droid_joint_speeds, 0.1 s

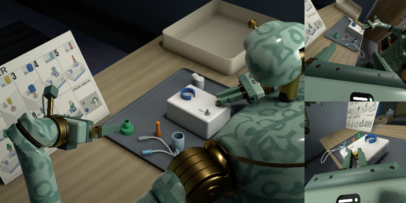R joints 51 61 -51 119 -66 30 -68, 502 -110 108, 31 93 -21, 95 -32 0, 16. L joints 24 56 44 119 -99 123 -56, 391 348 283, 35 -82 -46, -85 -48 21, 110. Torso joints 193. Base. Camera -492 668 1053, 70 -38 -61, -49 -87 -2

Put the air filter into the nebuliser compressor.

[0.00, 0.00, 0.00, 0.00, 0.00, 0.00, 0.00, 0.71, 0.00, 0.00, 0.00, 0.00, 0.00, 0.00, 0.00, 0.00, 0.000, 0.000, 0.000, 0.00]
